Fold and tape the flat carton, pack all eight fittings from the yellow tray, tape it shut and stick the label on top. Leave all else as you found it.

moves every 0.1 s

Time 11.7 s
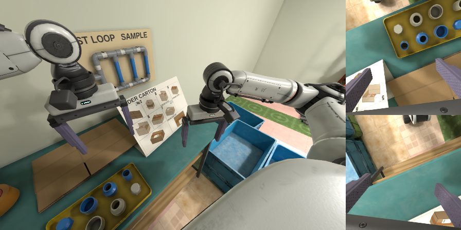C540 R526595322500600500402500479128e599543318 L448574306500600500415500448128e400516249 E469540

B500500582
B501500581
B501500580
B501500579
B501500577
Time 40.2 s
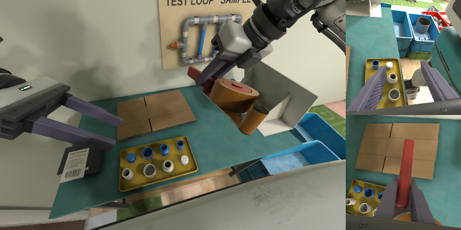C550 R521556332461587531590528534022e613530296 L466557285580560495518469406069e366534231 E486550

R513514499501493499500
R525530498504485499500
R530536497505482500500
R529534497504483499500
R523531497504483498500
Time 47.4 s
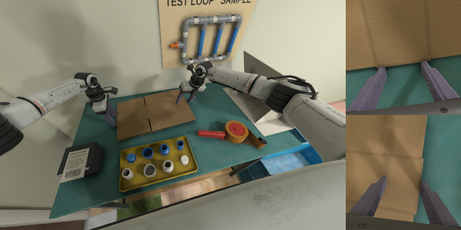C550 R512625383471594520593522530067e580553313 L413633351503600501531500405069e404548277 E486550

R489462497497500512500 L509500503
R485458495496499512500 L511500503
R479459493497499510500 L514500504
R473461491497499509500 L516500505
R466463489497498509500 L518500505502500494500
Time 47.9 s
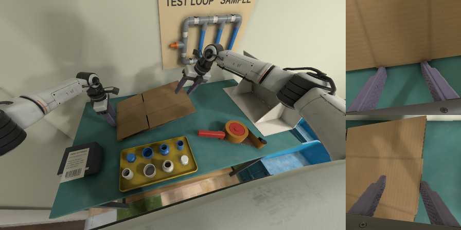C550 R509605383459589518589535528069e585547313 L412633351500600500531500405069e405548278 E486550

R459468486497498509500 L521499506504500488500
R463473488497499507500 L517498505506500483500
R463480487497499506500 L518498506507501479500
R462487486497499506500 L518498506507501479500
R461493486 L520498506507501479500
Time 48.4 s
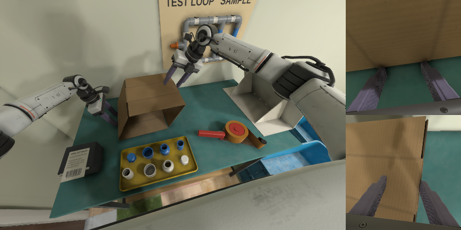C549 R493588378452586516586543527067e579542316 L415632352524597508532500405069e399551274 E486550

R460500486497498505500 L520498506507501479500
R459508485 L518498506507501480500
R461516486498499501500 L515498506506501481500
R465524488499500497500 L514499505505501483500
R472529490499500494500 L512499504505501486500
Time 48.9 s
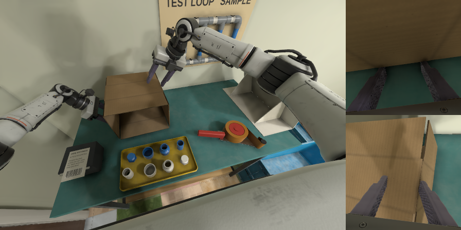C549 R473583372451585516585544529064e567539319 L418631353553583518532500405069e396558270 E486550

R478533492500500492500 L509499504504501489500
R482535493500500491500 L503499502503501491500
R482529495501500491500 L496497500502501493500
R484516496503500488500 L487494495
R482511494504500487500 L477488485
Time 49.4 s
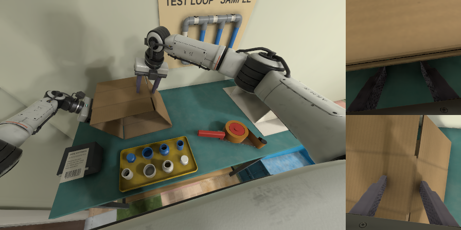C550 R461592367466592519591527530066e549538318 L417629352564574521531500405069e397559269 E486550

R483511495504501487500 L471485474
R485512495504500490500 L474486470
R487512496503500492500 L482488472
R490510497502500494500 L490490479
R493508498501500495500 L494495486
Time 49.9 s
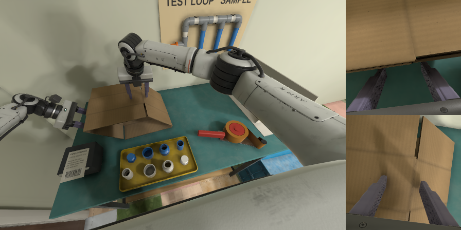C550 R453598364482595524595510531066e532536314 L405622338564574522531501405069e380558252 E486550

R497505499 L498498493
hold
R501501501501500500500
hold
hold
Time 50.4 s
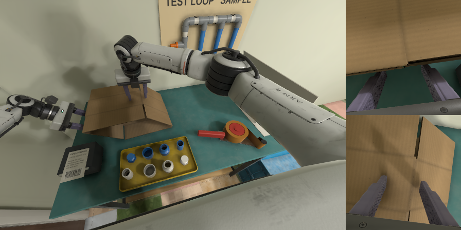C550 R452599363484595525595507531066e530536314 L405622336564573521531500405069e379557250 E486550

hold
hold
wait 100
R514491505498500505500
R529481509497500510500
R537476512497500509500
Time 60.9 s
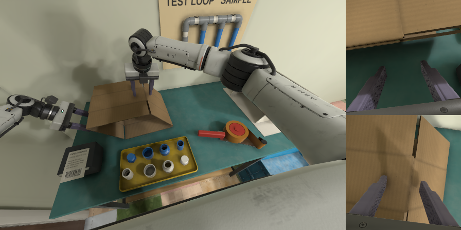C550 R460594366476594523594517530066e541536317 L405622336564573521531500405069e379557250 E486550

R536477511
R535477511499500501500
R536476511
R536474512 L500500500
R533474511501499500490 L500500501500500500487
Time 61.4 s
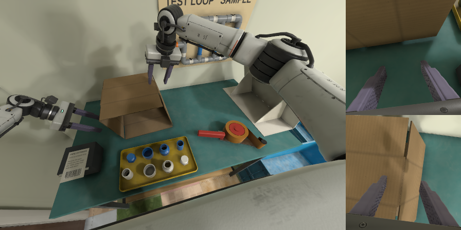C550 R480580373473594522593519531066e559531319 L405622336564573521531500405069e379557250 E486550

R525480509505494501500 L501498502502500499500
R520490508508489501500 L502496503504500498500
R515497508510486501500 L503496504505500498500
R511500507511485501500 L504495505505500498500
R510502506512486502500 L504495504505500498500
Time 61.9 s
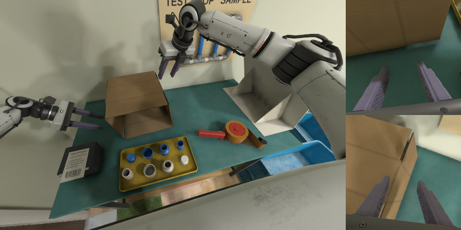C550 R489576377465588531583514554056e573531317 L406620338567570527531507405056e378558249 E486550

R510501506512486502500 L504495504506499498500
R510501506511485502500 L504495504506500498500
R510501506511485502500 L503496504505500498500
R511502506511486502500 L504496504505500498500
R510501506512486502500 L504495505506500498500
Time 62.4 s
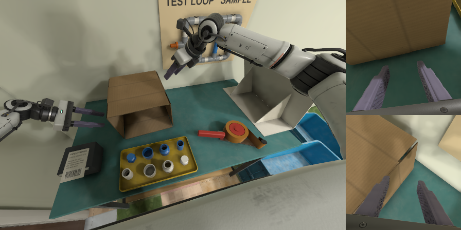C550 R495577380452579538565502576056e587537313 L408617341569564534532516406056e377560245 E486550

R510501505512485502500 L504494505506500498500
R510501504511485502500 L504495504505500498500
R509501504511486502500 L503495504505500498500
R508503504512486502500 L503495504506500498500
R508504504512486502500 L504496504507500498500
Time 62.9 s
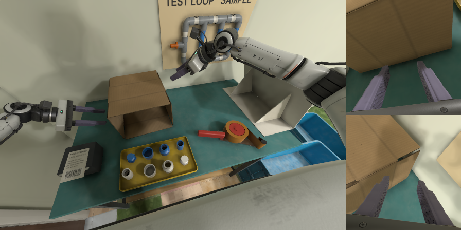C550 R500578383438568540541485590056e597542308 L410614343571557541532525409056e377562243 E486550

R508504503512486502500 L504496504507500499500
R507505502513486502500 L503496504507500499500
R506505502513486502500 L504495505507501499500
R505507502513486502500 L504495505508501499500
R505508502513486502500 L504496505508501500500
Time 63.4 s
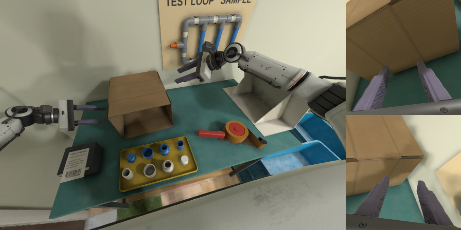C550 R503581384426556536518464592056e602549303 L412612345572550548532537413056e377564241 E486550

R503510500513487502500 L504496504509501500500
R502511499514487502500 L505496504510501500500
R501513498514487502500 L504497504510501501500
R499515498514487503500 L504497505511501501500
R497518497514488503500 L504497505512502502500
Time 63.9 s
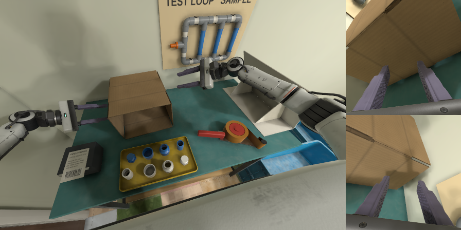C550 R504587383416545531501444583056e602559300 L414610348573542554530552420056e377567238 E486550

R496520496515489503500 L504498505513502502500
R494521495515489503500 L504497506514502503500
R493523495515489503500 L504498506514502504500
R492524495516489503500 L505498505514503503500
R492525495516489503500 L505498505515503503500
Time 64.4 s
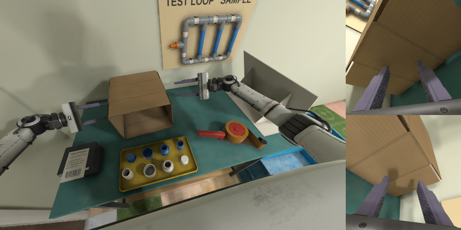C550 R500600380407530522488421560056e595572298 L417609351573530561521575437056e380573237 E486550

R492524495515489503500 L504498505515502504500
R493522495514490503500 L504498505513502503500
R495514497509494502500 L502499503508501502500
hold
L500499500
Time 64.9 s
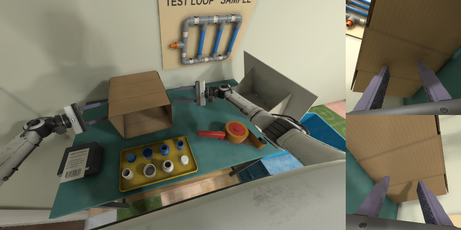C550 R498608379404523515486412545056e585579298 L418608353573524564517585449056e383577237 E486550

hold
R498500499
R486500496 L501500500
R475500493500499500500 L503499500
R477500494 L506500501500499500500
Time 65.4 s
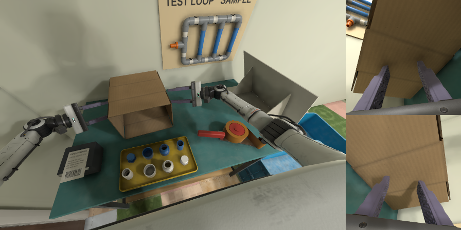C550 R491608377404523514485412545056e584579298 L419608353573524564517585449056e383577237 E486550

R485499496 L508500503
R492500497 L508500503
R495500498 L506500502
R495500499 L505500501
R494499498 L505499501500501499500
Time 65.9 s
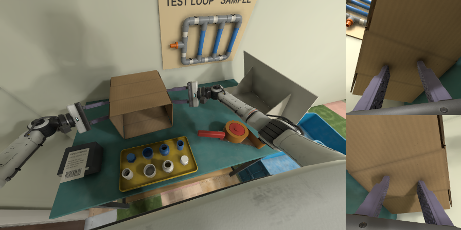C550 R488608376404524515485412545056e583580298 L422608354572524565517585450056e383577237 E486550

R494494497498498501500 L506495501499502498500
R495488497495496501500 L507488501496503497500
R497483494491494501500 L510482499493505495500
R500479491488493501500 L513480496491506492500
R504477488485493501500 L516477493488506490500
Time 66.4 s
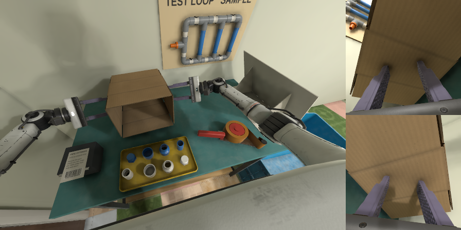C550 R489600374403525504481419556056e582575302 L424600352579524557521576439056e382574240 E486550

R506475487483493501500 L519475492486506490500
R508477486482494501500 L520477492485506490500e497487509
R508480486481496500500 L521481491484505490500e497488508
R508482486481497499500 L520482491484504490500
R508483486481497499500 L520482492484503490500
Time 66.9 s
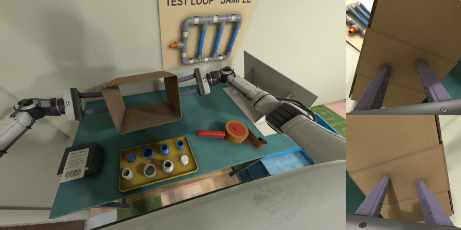C550 R497590368404525488476443579056e585568305 L431590348587525543526551418056e380567244 E486550

R508486486481498499500 L520486492483503491500
R509488487481499499500e508491501 L521488492483502491500
R509490488481499498500 L521490492483502492500
R508491488481499497500 L520492493482502492500
R508494488481500497500 L520494493482501493500
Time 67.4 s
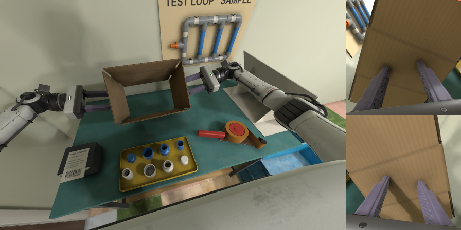C550 R504585363405525479473476593056e590564305 L439585343592524532528517406056e380564246 E486550

R508496488481501497500 L520497493482501494500
R508499489481501496500 L520499494482501494500
R508501490482500495500 L520501494482501494500
R508503490482500495500 L519503495481501495500
R508505490482501495500 L519506494481501496500
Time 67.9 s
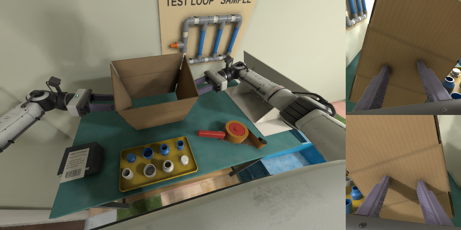C550 R512586358408525471474512596056e593562305 L446586340594524522527481406056e381563249 E486550

R509509490482501495500 L520509495481501496500
R508513491482500495500 L520513495482501496500
R507515492483500495500 L518515496483501497500
R505516493484500495500 L516516497484501497500
R501515495488500496500 L512515499488501498500
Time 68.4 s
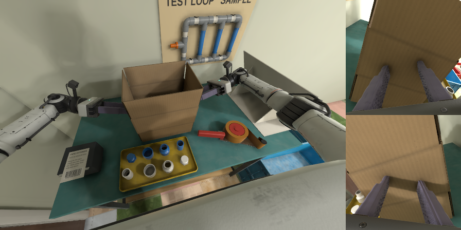C550 R518594354410524464477543587056e591562305 L452594337596524512523451416056e385565254 E486550

R496513498493500498500 L508514500493501499500
R494508499497500499500 L506507500497500500500
L506502500
hold
hold
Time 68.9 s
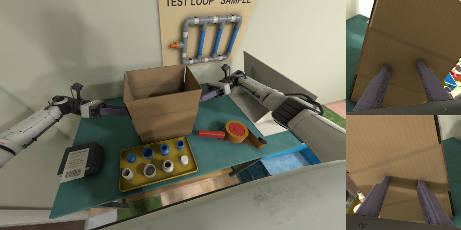C550 R518596355410524464478547585056e588563306 L452596337597524511522447418056e387566256 E486550

R507500502 L494501498
R518498505501499499540 L483499494501500501540
R520493508505499496540 L481491491505501505540
R513487508509498493540 L489482488510502509540
R509484508511498492540 L494478487513503510540
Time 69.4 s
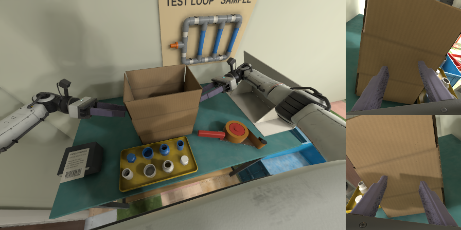C550 R526593358413533464479540589075e589559308 L446591332594531512525458413071e382562251 E486550

R507483508511498492540 L496479487513503510540e481481484
R506483509511498492527 L498478489512503510500
R505481509512498492500 L499478488511503511500
R503479509512497492500 L499477488510503512500
R502478509512497491500 L499477489509503513500
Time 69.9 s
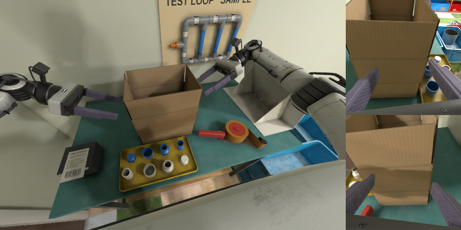C550 R528582363421554470479523595113e594549309 L445578326586548515526484405099e373551243 E486550

R499476510512497491500 L500477490507502515500
R498475511512497491500 L501477489504502516500
R495474510511497491500 L502478490502502516500
R494473510511497491500 L503479491501501516500
R494473510511497491500 L503479491500500516500
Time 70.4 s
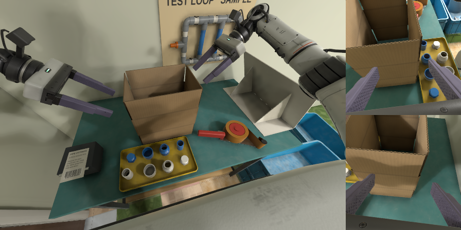C550 R526569368432570479477507597113e592538311 L446567321570569517526497404099e371539242 E486550

R494475509510497491500 L503481492500500515500
R496485505506498494500 L502488495500500509500
R498495502
hold
L500501501500501500500
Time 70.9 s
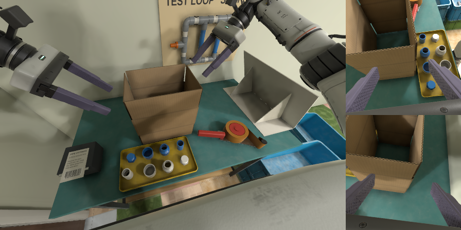C550 R525562370439578484474500597113e588532313 L447562319560578517527500404099e372533245 E486550

L500500500
R498501499 L502501500
R487507496 L514507504
R475513492e502507499 L527514508
R469512491e499505500 L533512510
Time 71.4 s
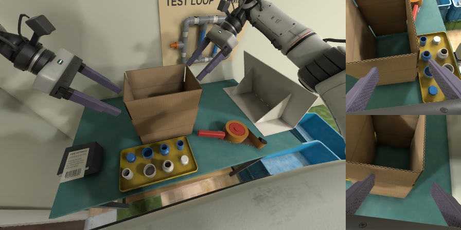C550 R519565368439578484474499597113e589533313 L453565321560579516526500403099e374534249 E486550

R469508491 L532507509500500500500
R469508492 L531507508
R470513493 L530512507e512499517
R473519493e496507501 L527519506e511503514
R477523494e497511500 L523523506
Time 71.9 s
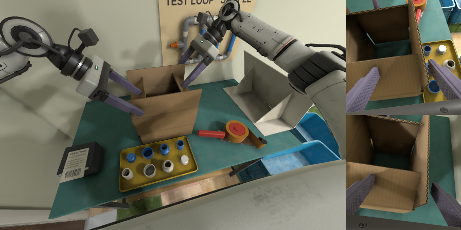C550 R502573364439578484474500596112e585536314 L470573325559579516527500404099e380535259 E486550

R482525496 L518526504
R485526500 L513526502
R488518515 L507518501
R491509528 L503509500
R494503522
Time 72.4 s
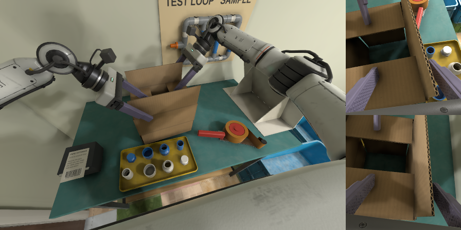C550 R496581368439577483473501596113e576540317 L474581327559579518527501404100e383539262 E486550

hold
hold
R501503503502501500460
R501503503502501500460
R501503503501501500460
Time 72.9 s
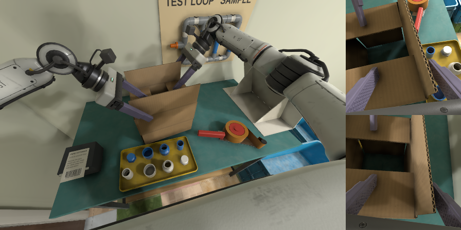C550 R495580370439577483474500597094e574539317 L474581327560578518526502404100e383539262 E486550

R501504503501500500460
R501504503502500500460
R501504502501500499460
R501503501501500499460
R501502500501500500460
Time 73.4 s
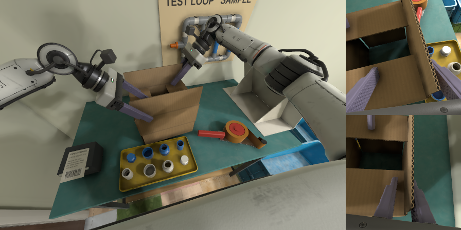C550 R495581371439578484474499597013e573539317 L475581326560578517526501403099e383539262 E486550

hold
hold
R500502501501501500500
R500502501507501502500
R500502501514501503500
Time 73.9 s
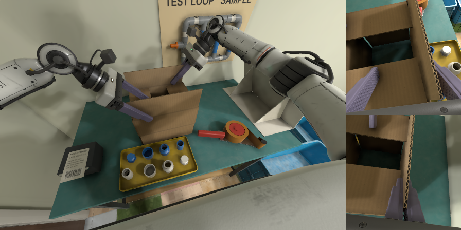C550 R496581371438577487473495596003e577540316 L474581327560579517526501404099e383539261 E486550

R500502500517501504500
R500502501517501504500
R500503501518501504500
R500503501519501505500
R500503501519501505500
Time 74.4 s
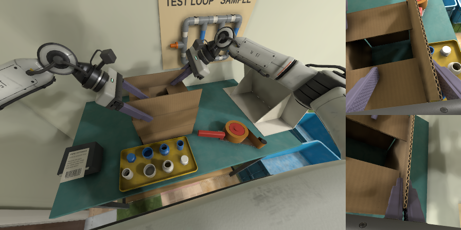C550 R496581370431571513476460588004e593545310 L474581327560578517526501403100e383539262 E486550

R500503501519501504500 L499500499
R500503501519501504500 L498494499
R500503501519501504500 L496485499
R500503501518501504500 L494476500
R501503501518501504500 L493471499
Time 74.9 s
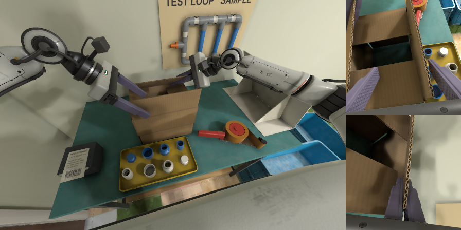C550 R496581370425557534481432571004e604549302 L473573326560579516526500403099e382537261 E486550

R501503501518501504500 L493469500
R501503500517501504500 L493472503
R501503500511500502500 L493483515
R500502501504500501500 L492495526
L492502530
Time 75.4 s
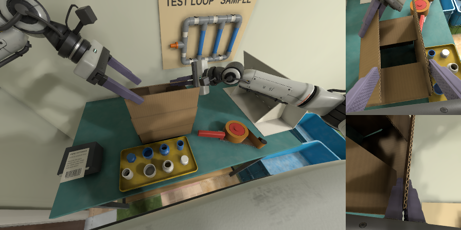C550 R496581371423545545486419557003e609552297 L468564333560579515525500403100e385532264 E486550

L493506528
R500504497 L496517519
R499504495500497500519 L499526510
L499523504
hold
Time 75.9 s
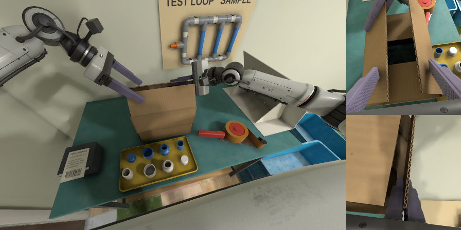C550 R496581371424545546486419556004e609552297 L467569339561578515525499403100e388535267 E486550

L499509502
hold
hold
R502503498
R514496492
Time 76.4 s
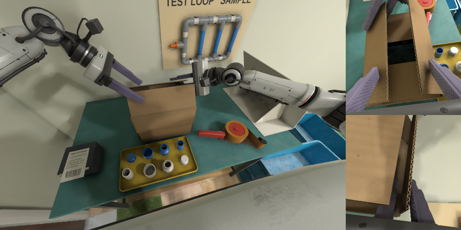C550 R496580369422544545486418556022e610552297 L467570339561578516525500403100e388535267 E486550

R528488485
R535483482
R535483481
R533481482499500499500 L499510501
R532479484498500499500 L500513500
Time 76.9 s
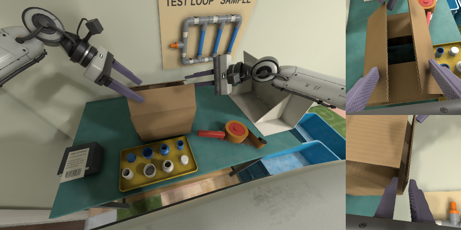C550 R514571359423546544485419557022e623544283 L467570339561578516526500403100e387535267 E486550

R527480488496500499500 L500521500
R521484493494499499500 L499529500
R511490497496499499500 L499531501
R504497500 L499529500
L499525500
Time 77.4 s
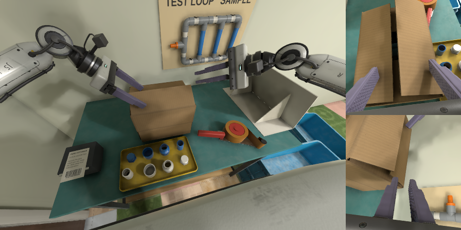C549 R522565356423549541484423561022e627539277 L467577339561577516526500403100e387539266 E486550

L499523500
hold
L499519500
hold
hold
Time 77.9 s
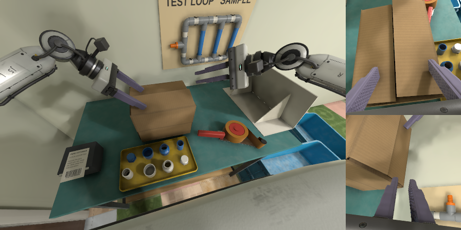C549 R522565356423549541484423561022e627539277 L467579340561577516526500403099e387540266 E486550

hold
hold
R499501502
hold
hold
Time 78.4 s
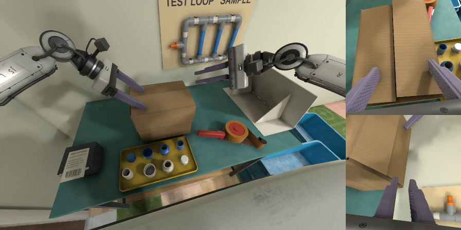C549 R522565357423549541484423561022e627539277 L467579340561577516526500403099e387540266 E486550

R500501502
hold
hold
L499515499501500503500
hold
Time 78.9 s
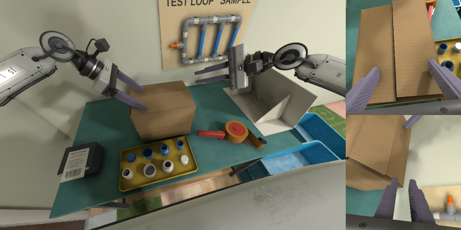C549 R522565357423549541484423561022e627539277 L467579340561578517526501403099e387540266 E486550

L499516499502500503500
L499517500
hold
hold
Le498498498
